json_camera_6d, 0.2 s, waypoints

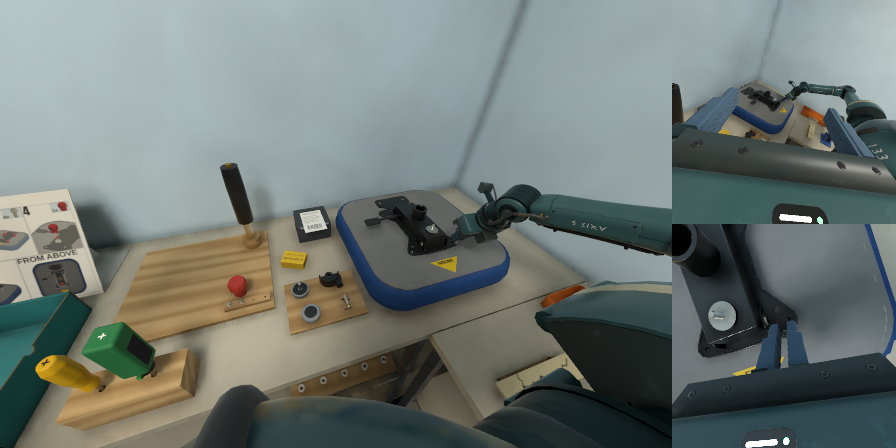R 355 36 647, -7 37 92, 99 -11 11, 10. L -317 -75 153, 82 -31 49, 57 39 -72, 110. Base. Head -21 39. Camera 569, 0 -78 -63
{"right": {"position": [0.355, 0.036, 0.647], "rotation": [-0.143, -0.921, 0.363, 0.988, -0.108, 0.115], "gripper": 0.010}, "left": {"position": [-0.317, -0.075, 0.153], "rotation": [-0.032, -0.871, -0.491, 0.575, 0.386, -0.722], "gripper": 0.110}, "base": [0.000, 0.000, 0.000], "head": [-0.361, 0.680]}

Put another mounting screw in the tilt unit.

{"right": {"position": [0.357, 0.035, 0.649], "rotation": [-0.143, -0.921, 0.362, 0.988, -0.109, 0.113], "gripper": 0.000}, "left": {"position": [-0.317, -0.075, 0.153], "rotation": [-0.032, -0.871, -0.491, 0.575, 0.386, -0.722], "gripper": 0.110}, "base": [0.000, 0.000, 0.000], "head": [-0.360, 0.677]}
